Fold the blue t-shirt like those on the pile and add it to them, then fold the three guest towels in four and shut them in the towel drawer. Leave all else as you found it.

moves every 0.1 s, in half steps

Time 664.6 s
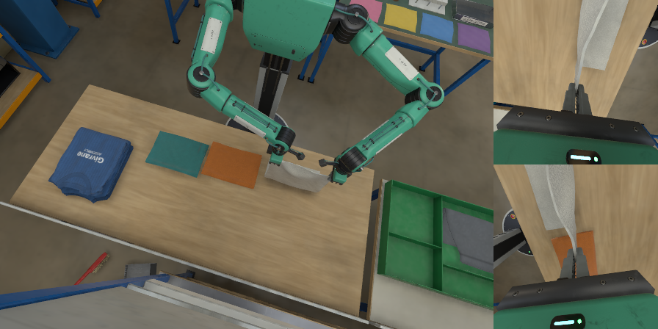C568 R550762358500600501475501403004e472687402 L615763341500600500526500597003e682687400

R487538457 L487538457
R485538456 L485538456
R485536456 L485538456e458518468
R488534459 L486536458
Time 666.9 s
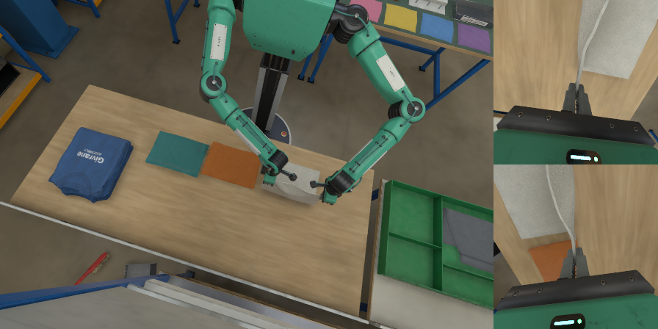C568 R546781341499600497475497403004e482696403 L610782324499600497526504597003e670696391

R511526538487500502500 L512528536486500504500
R511532542486500504500 L514534542486500504500
R510536544485500503500 L516534543486500504500
R512538545485498503500 L514536542484500505500
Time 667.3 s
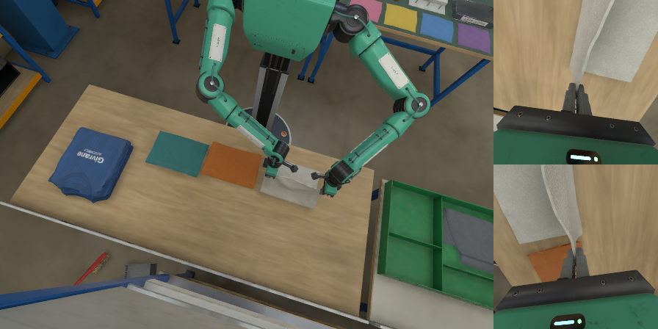C568 R549789350496599486475485404004e479698404 L614789333496599486525514596003e677697398

R512536545484498505500 L513538543482500504500
R511536542484500505500 L513538543484500505500
R511538542484500505500e512516504 L514538542484500505500
R511538542482500504500 L514538542482500504500
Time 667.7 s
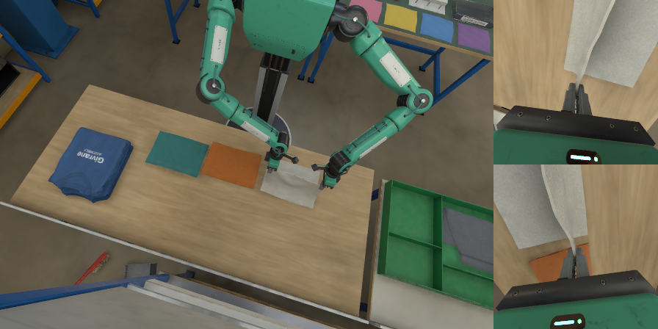C568 R552797359492596474476472407004e479702405 L617798342493596474524527593003e684699406

R511536542482500504500 L514540542482500504500
R510536544485500503500 L511538542484500505500
R510538544485500503500 L511538542484500505500
R509540541484500505500 L512540541485500503500
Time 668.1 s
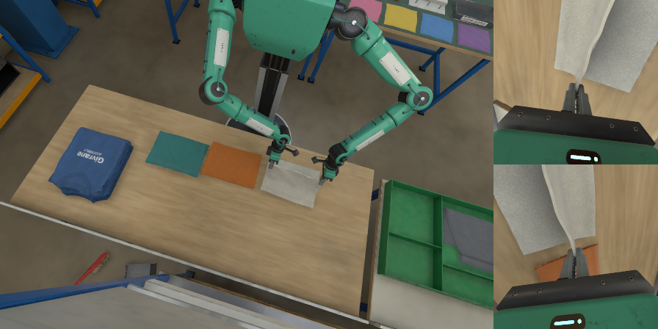C568 R554806368490592462477460411004e482708407 L620807351490592462523539589003e688701413

R511540542486500504500 L512540541485500503500
R511538542486500504500 L512540541484500505500
R509538541485500503500e515554526 L512540541484500505500
R510536540485500503500e512558532 L510538540485500503500e503524524
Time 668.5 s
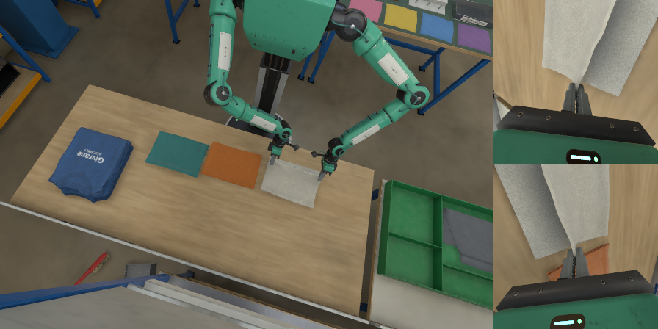C568 R557815377487587452478451416004e485717411 L623817359487587452522550584003e690706420

R508534536486500504500e512552532 L509532534487500502500
R505526528489498503500e510544528 L505526528490500501500
R504518522492498502500e506534523 L505520521492500502500
R501508512 L502510513
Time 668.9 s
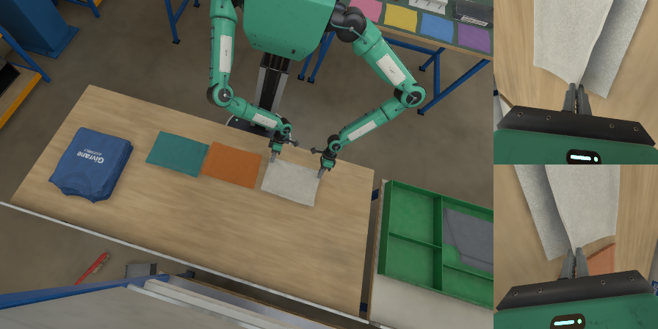C568 R559820382486583446480444419004e487726417 L624822365485583446521556580003e690710425

R499502506
hold
hold
hold
hold
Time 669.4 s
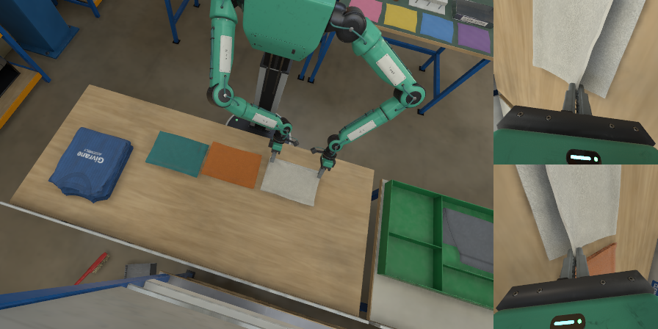C568 R558820382486583446480444419004e487727418 L624822365485583446521556580003e691711425

R498502504 L500500504
R499504506 L500502509498500499500
R501508512498502499500 L501508514
R501510514 L504510518
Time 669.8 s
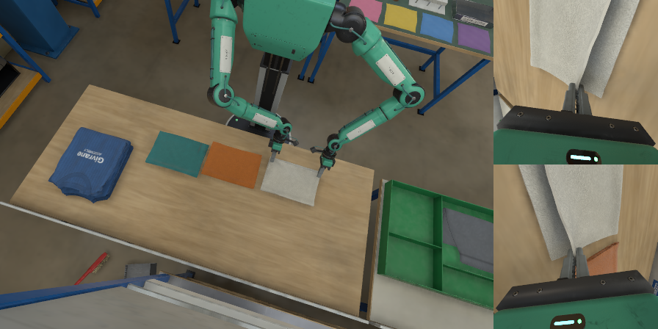C568 R559822384486583446479444420004e488728418 L625824367486583446521556580003e691711426

R500512516 L504512518
R500512516497498501500e500522516 L503512520497500501500
R501512514e498526521 L503512520
R500512516e500524521 L504510518
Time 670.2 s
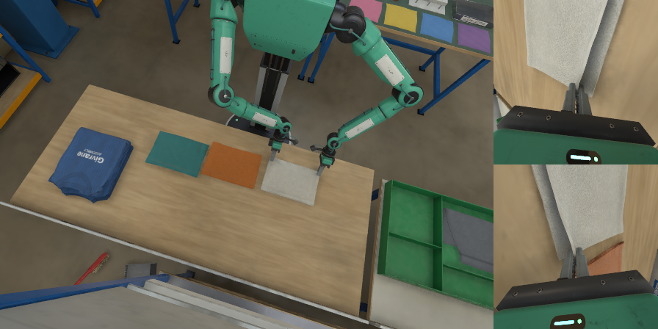C568 R559825387486582445480443420004e488732422 L625827370485582445521557579003e691713428

R501508512 L503508515
R500506509 L501506510
L501502507
R499500502
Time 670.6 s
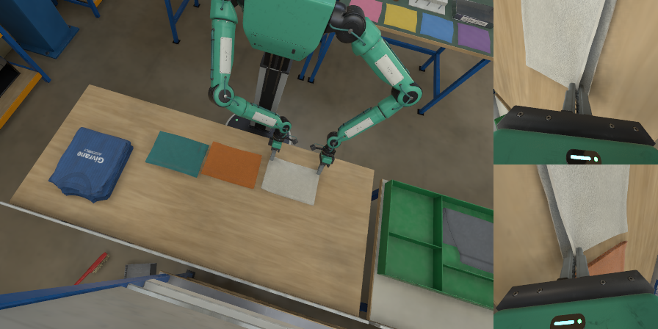C568 R559827388486582445480443420004e488734423 L626828372485582445521557579003e691714429

hold
hold
R498494504500500500510 L499494502498500499511
R499492502500500500516 L499492502498500499517
R499492502 L499492502
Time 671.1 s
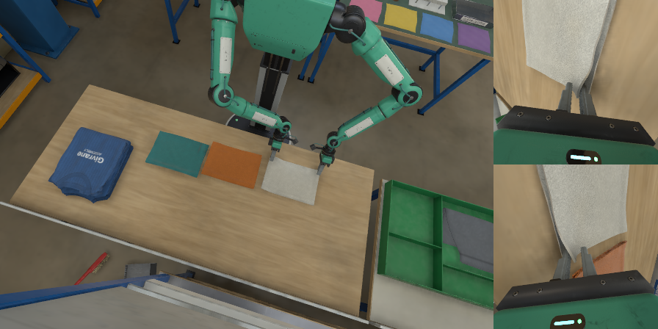C568 R559826388486582445480443420020e487734423 L626827372485582444521557579020e691714429

R499494502 L499492502
hold
R498496504
R501490507 L499492506
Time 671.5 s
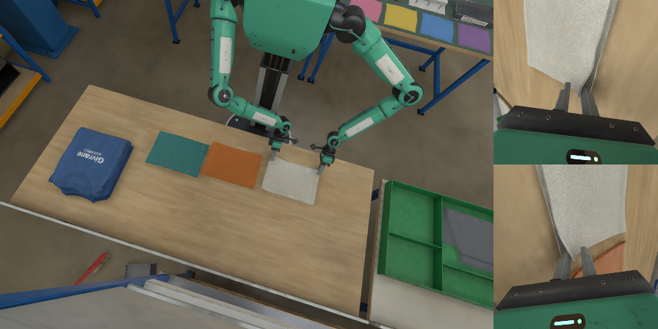C568 R559825388486582445480443420020e487734423 L626827372485582444521557579020e691713429

R501484512500500500503 L501484512
R502476517 L504474518
R504470522 L504468522500500500503
R505466525 L505466525
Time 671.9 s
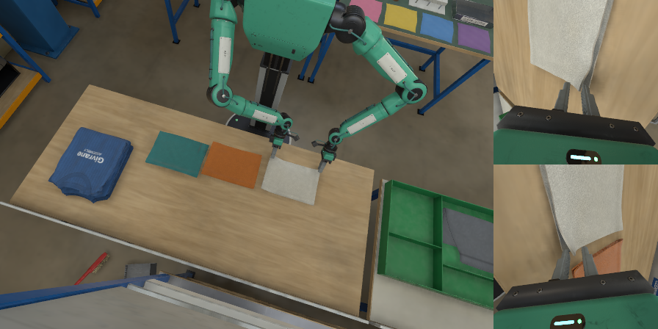C568 R560821391486582445480443420023e486733422 L627822375485582445521557579023e694709430

R505466525 L505466525
R506466523 L505464525
R506468523 L505466525
R503472520 L504472518
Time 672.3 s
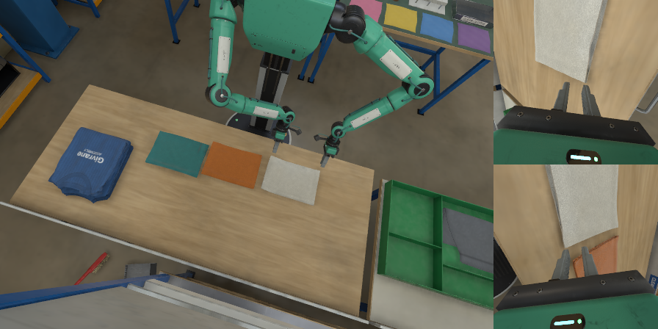C568 R561813396486582445480443420023e484732421 L628815380486582445521557579023e697703433

R501480514e504492493 L502482513
L501490507
hold
hold
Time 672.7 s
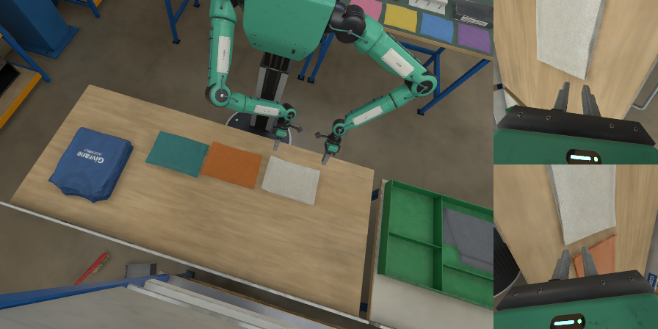C568 R562811397486582445480443420023e484730420 L629812382485582445521557579023e698701433

hold
L498498504
B500500506
B500500517
B500500530
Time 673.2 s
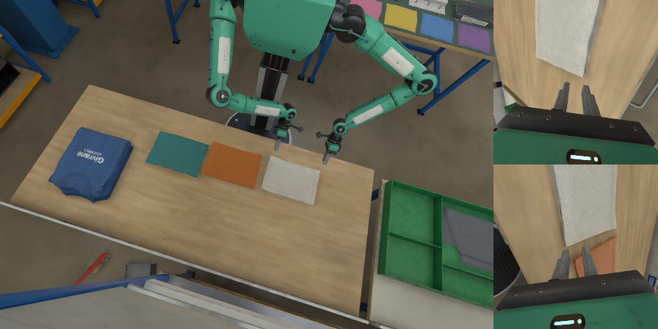C568 R564811397487582445482443420023e486731419 L631812384487582444519557580023e700701437

B500500541
B500500551
B500501560
B500501567
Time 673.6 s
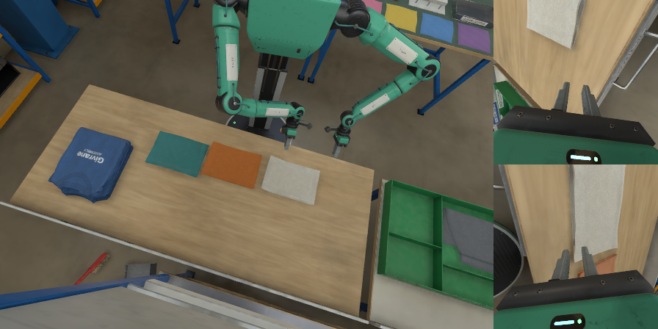C568 R577811400494582443492443418023e500731410 L645813394494582443509557581023e708701459

B500500572
B500500575
B500501576
B500501575
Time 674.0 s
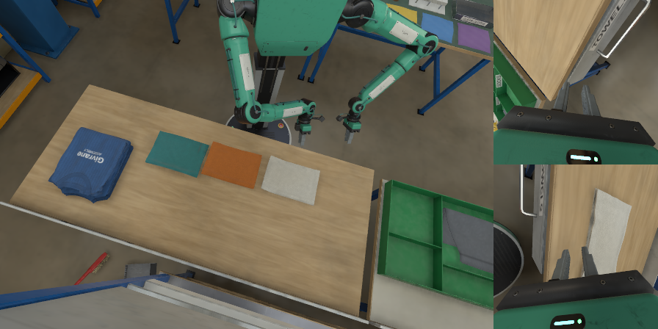C568 R601811408508582444513443419023e521731400 L669812420508582443489557581023e713701494

B500500573
B500500567
B500500559
B500500550
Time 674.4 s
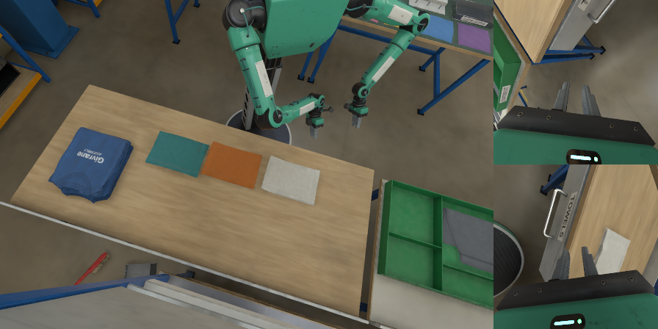C568 R619811420519582446529443423023e542731395 L683813445519582446472557577023e711701527

R497498501 B500500540
B500501529
R497498501 B500500517
hold
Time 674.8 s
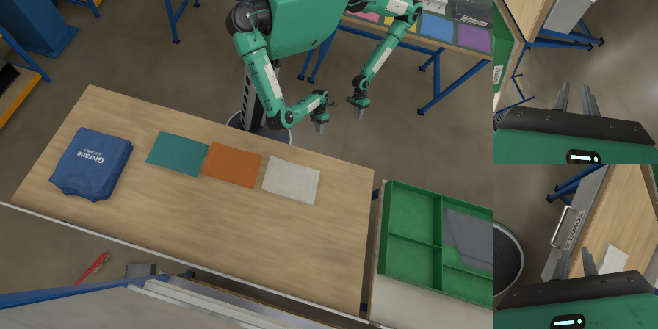C568 R626811426524582448536443426023e552731394 L687813457524582448465557574023e708701541

hold
hold
hold
hold
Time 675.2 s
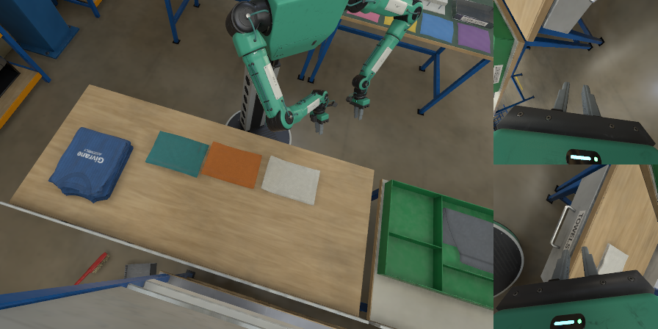C568 R626811426524582449536443426023e552731394 L687812457525582448465557574023e708701541

R490488490502496501503 L490496497498504499500
R480478473504492505500 L481494490498506499503
R472466460507490508500 L471492482496510500500
R466458450509486509500 L466490479494514499500
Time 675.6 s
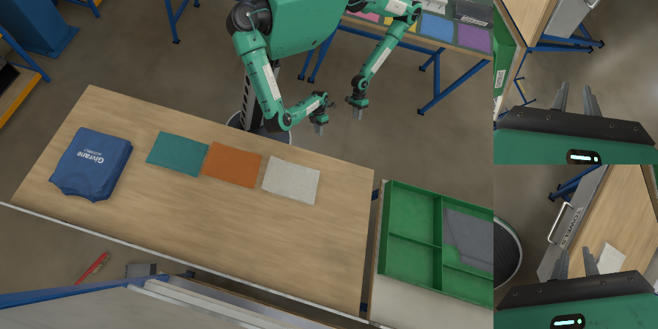C568 R623807421524585452542447426026e548726387 L684812455522581446469559575026e708702541

R462452441509484509500 L462490477494516499500
R458448439509482509504e452432433 L460488478494516499503
R456446438509482512500 L458488477494516499500
R457448436511482513500 L457488474494518499500
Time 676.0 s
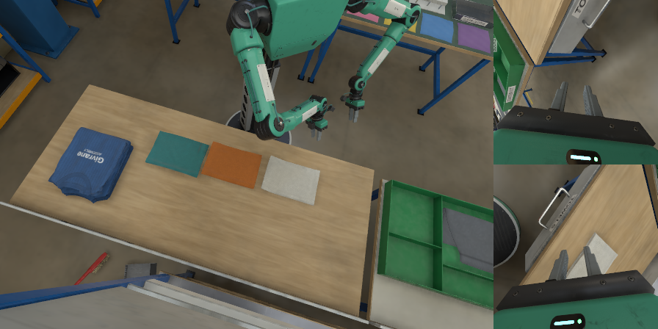C568 R614796408523589461555455429030e537712373 L676810450516578440478562575029e707705540

R459448437512482511500 L458488473493518501500
R457446436510482510503 L459488475493518501503
R457446436509482512500 L459490475494516499500
R457446436509482512500 L459490475494516499500
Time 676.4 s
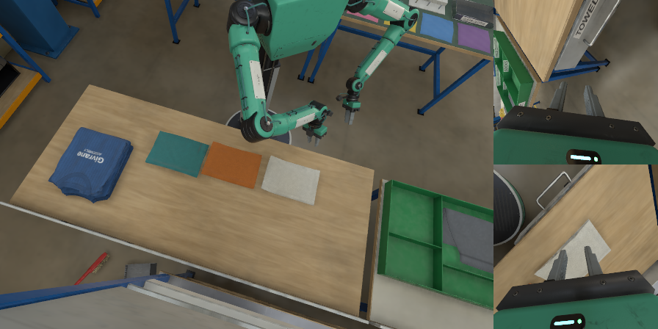C568 R606784393520594472568466435033e523697363 L667808444508575434488566574032e706708538

R457446436509482512500e446422473 L457488474494518499500
R457446436510482510504 L458488477494518499504
R457446436512482511500 L456490476494516499500
R457446436511482513500 L457490474493516501500
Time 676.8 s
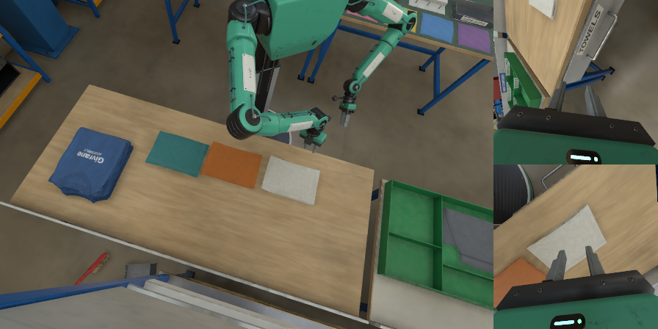C568 R597773379515597482579477443037e510681358 L658806438499572430498570572036e705711535

R457444436509482512500 L457488474493518501500
R457446436510482510503 L459488475494518499503
R457446436509482512500 L459488475492518498500
R457446436509482512500 L457488474492518498500e501512473
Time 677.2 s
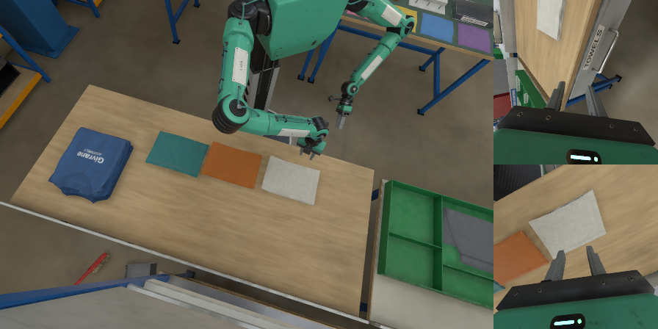C568 R588761365508599491588489454040e499670357 L650804432490568427508574567039e705714531

R460448440510482510500 L460490478494516499500
R461452445509484509500 L464490478496514500503
R469462456507488508500 L470492484496512500500
R478472470505490507503e495480502 L479492489496508500500
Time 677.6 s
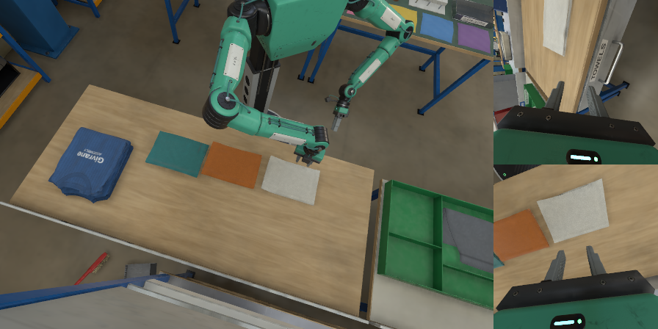C568 R581752354503600498593497463040e493664358 L643802427483565426515576564042e704717527

R487484486e504488500 L488496496
hold
hold
R497500501
